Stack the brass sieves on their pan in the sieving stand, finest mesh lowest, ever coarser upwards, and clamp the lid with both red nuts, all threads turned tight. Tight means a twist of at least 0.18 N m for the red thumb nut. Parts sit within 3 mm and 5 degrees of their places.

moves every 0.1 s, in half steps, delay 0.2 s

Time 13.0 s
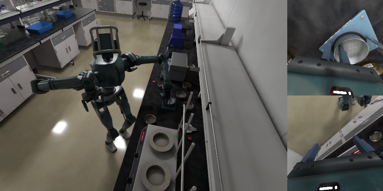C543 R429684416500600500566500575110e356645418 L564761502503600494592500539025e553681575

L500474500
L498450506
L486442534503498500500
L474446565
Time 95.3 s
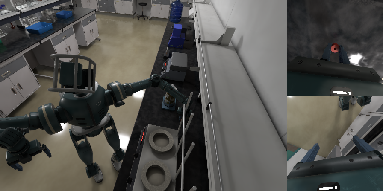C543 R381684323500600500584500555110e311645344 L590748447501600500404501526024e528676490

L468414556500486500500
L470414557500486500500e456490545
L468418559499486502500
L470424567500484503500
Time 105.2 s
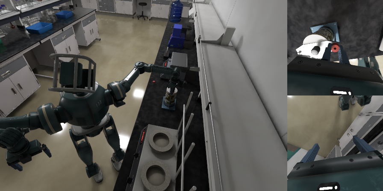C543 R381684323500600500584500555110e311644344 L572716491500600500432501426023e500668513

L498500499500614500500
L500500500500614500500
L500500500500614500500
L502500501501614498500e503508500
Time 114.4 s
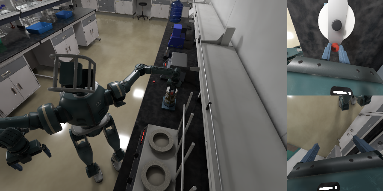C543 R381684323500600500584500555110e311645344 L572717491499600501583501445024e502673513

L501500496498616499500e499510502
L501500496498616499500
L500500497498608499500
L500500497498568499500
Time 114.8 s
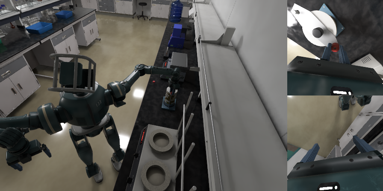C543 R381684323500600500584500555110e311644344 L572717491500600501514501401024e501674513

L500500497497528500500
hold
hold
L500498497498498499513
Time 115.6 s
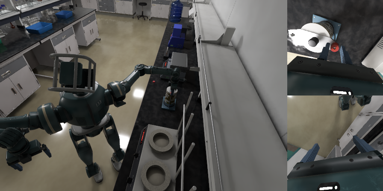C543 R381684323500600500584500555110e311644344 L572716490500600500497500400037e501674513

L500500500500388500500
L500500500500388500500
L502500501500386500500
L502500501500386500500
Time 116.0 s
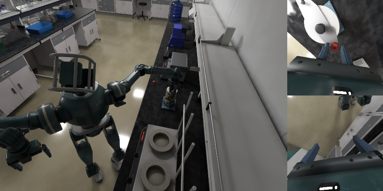C543 R381684323500600500584500555110e311644344 L572716491500600500569500427037e501673513

L502500501500386500500
L500500500500388500500e500506500
L500500500498388499500
L500500500497386500500
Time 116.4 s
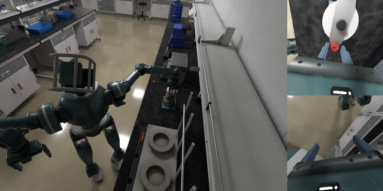C543 R381684323500600500584500555110e311644344 L572716491500600501600500501037e502673513

L499500502499386502500
L499500502500388500500
L500500500500388500500
L500500500499386502500e497500500
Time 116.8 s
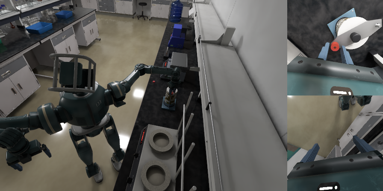C543 R381684323500600500584500555110e311644344 L572716491500600500568500574037e501672513

L500500500499388502500
L500500500500388500500
L500500500500388500500
L499500502500388500500e496500502
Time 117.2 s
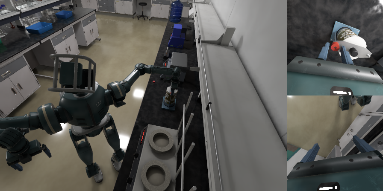C543 R381684323500600500584500555110e311644344 L572716491500600500492500600037e501671513

L499500502498386499500
L498502499498388499500
L498500499499388502500
L500500500499386502500e504498498
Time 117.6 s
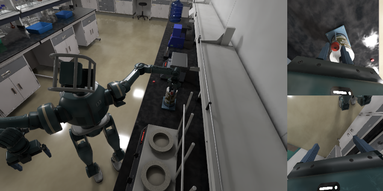C543 R381684323500600500584500555110e311644344 L572716491501600500422501563037e500671514

L501500498500386500500
L500500497500388500500
L498500499500386500500
L500502500500388500500e500500500
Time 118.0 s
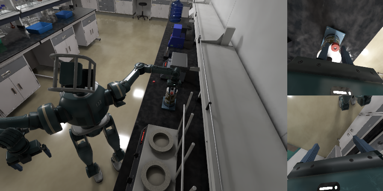C543 R381684323500600500584500555110e311644344 L572716491500600500401500485037e501670513

L500502500498396499500
L501502498498432499500
hold
hold
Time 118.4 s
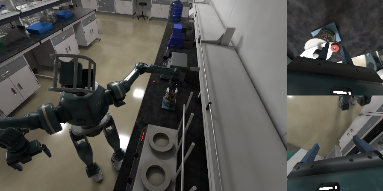C543 R381684323500600500584500555110e311644344 L572717491501600500433500426037e500669513

hold
L500500500500500500463
hold
hold
hold
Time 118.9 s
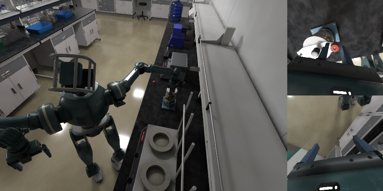C543 R381684323500600500584500555110e311644344 L572717491501600500435500424030e500669513

L498500499
hold
L498500499499524502500
L498500499499568502500
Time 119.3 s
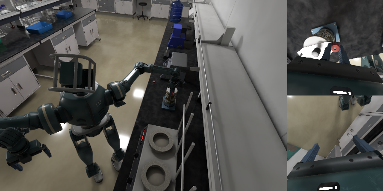C543 R381684323500600500584500555110e311644344 L572717491501600500435501424024e500669513

L498500499502600501500
L497500500502610501500
L499500502502610501500e503508500
L499500502502610501500
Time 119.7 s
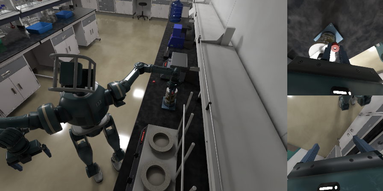C543 R381684323500600500584500555110e311644344 L572717491501600500403500476024e500669513

L502500501503612500500
L502500501503612500500
L502500501501612498500e503508500
L502500501501610498500
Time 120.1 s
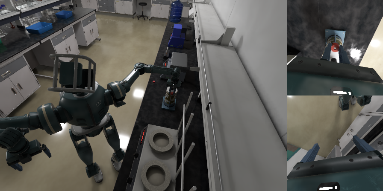C543 R381684323500600500584500555110e311644344 L572717491500600499416500554024e501670513

L503500502501610498500
L504500501502612497500
L504500501502612497500
L504500501502612497500e503508500
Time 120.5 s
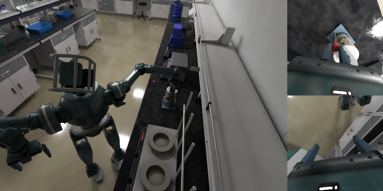C543 R381684323500600500584500555110e311644344 L571717491499600499481500598024e501671513

L506500499501610496500
L506500499501612496500
L504500498500612497500
L505500496500612497500
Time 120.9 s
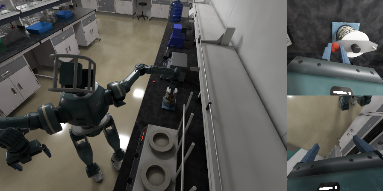C543 R381684323500600500584500555110e311645344 L572717491498600500557501582024e501672513

L505500496498612496500
L503500495498612496500e499508502
L503500495498610496500
L503500495498612496500
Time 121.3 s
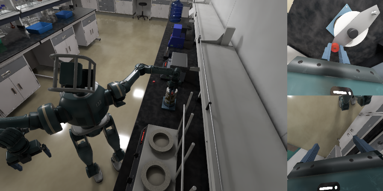C543 R381684323500600500584500555110e311644344 L572717491498600501599501515024e502673513

L502500494497612498500
L502500494497610498500e499510502
L502500494497610498500
L501500496497612498500
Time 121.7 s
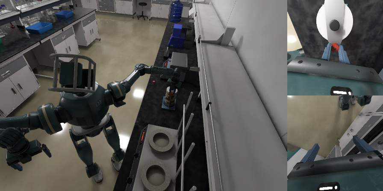C543 R381684323500600500584500555110e311644344 L572717491499600502579502439024e502673513

L499500494497612500500
L499502494497612500500
L498500496497588500500
L498500496497546500500e503508500
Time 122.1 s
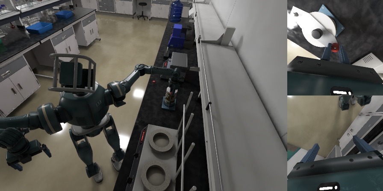C543 R381684323500600500584500555110e311644344 L572717491500600501511501401024e501673513

hold
hold
hold
L498500496497500500522
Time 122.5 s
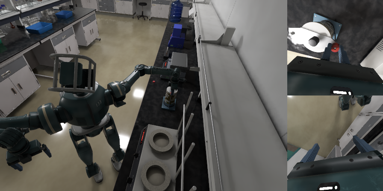C543 R381684323500600500584500555110e311644344 L572717491500600501490501400024e501674513

hold
hold
L500500500
hold
hold
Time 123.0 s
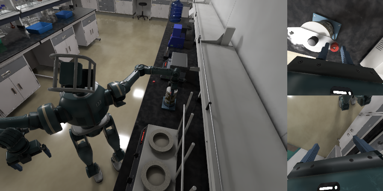C543 R381684323500600500584500555110e311644344 L572717490500600500490500401046e501674513

L500492500
L500476500
L496460495500498500500e505482496
L491448489500496500500e500464497
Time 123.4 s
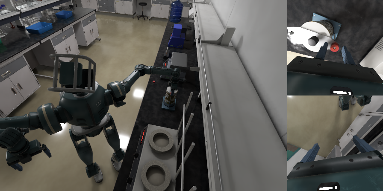C543 R381684323500600500584500555110e311644344 L572716491500600500490500400046e502674513

L484454481500492500500e494454498
L480470476500490500500e490464500
L485486480500490500500
L493496490
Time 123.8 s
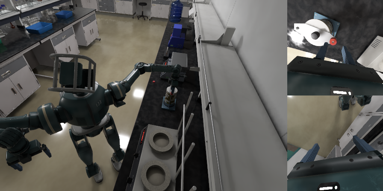C543 R381684323500600500584500555110e311644344 L570706488500600500494500400046e500666513

hold
hold
hold
B498502505
